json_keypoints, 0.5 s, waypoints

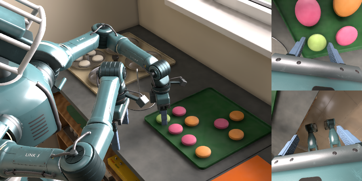R 353 -1 994, 0 0 -100, 0 -100 0, 110. L 416 357 786, 0 0 -100, 27 -96 0, 64. Base. Camera 668 -983 1824, -21 81 -55, 98 19 -9
{"right": {"points": [352.5, -0.6, 1114.2, 352.6, 64.5, 994.2, 352.5, -65.5, 994.1]}, "left": {"points": [416.2, 358.0, 906.3, 427.8, 317.0, 786.5, 405.1, 397.9, 786.1]}, "base": [0.0, 0.0, 0.000]}

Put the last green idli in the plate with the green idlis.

{"left": {"points": [416.3, 358.0, 906.2, 426.0, 323.8, 786.3, 407.1, 391.3, 786.0]}, "base": [0.1, 0.1, 0.000]}
